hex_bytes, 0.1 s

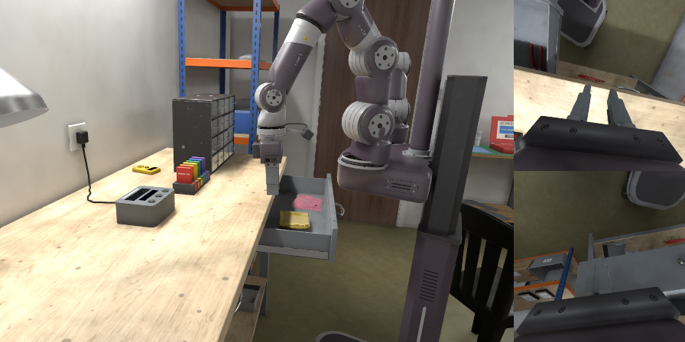R 425 479 1546, -31 95 3, -16 -2 -99, 0. L 52 277 843, 8 100 -1, -11 0 -99, 32. Base. Camera 562, 1 27 96, 100 -4 0

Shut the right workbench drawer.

7FF82687A8037D67F8FFF800800800800800800A92800800800
